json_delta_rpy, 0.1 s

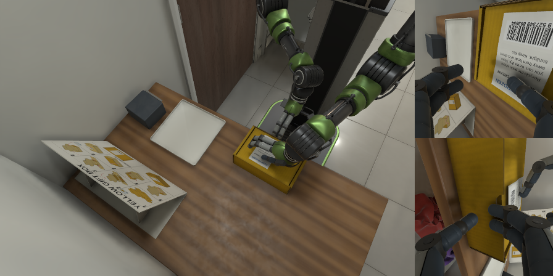R 425 -10 60, 87 -2 -50, 50 -1 87, 14, tips 0 -17 146, 12 14 146, -12 14 146. L 546 -30 124, -2 -75 -66, 0 66 -75, 58, tips 0 40 146, 12 -35 147, -12 -35 146. Base. Camera 930 103 979, -34 -32 -88, -55 83 -9

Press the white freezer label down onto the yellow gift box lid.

{"right": {"grip": 0.12, "middle": {"middle_x": 0.0, "middle_y": 1.2, "middle_z": 0.9}}, "left": {"position": {"x": -7.9, "y": 0.5, "z": -0.3}, "grip": 0.60}}
